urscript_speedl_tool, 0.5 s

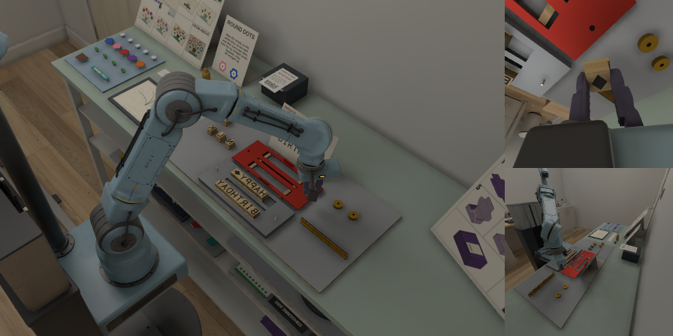R 148 994 828, 1 100 0, 98 -1 19, 23. Camera 1087, 0 74 67, 100 0 0

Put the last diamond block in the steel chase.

speedl(in_tool([0.037, -0.182, 0.023, 0.00, 0.01, -0.98]), a=5)
rq_move(209)
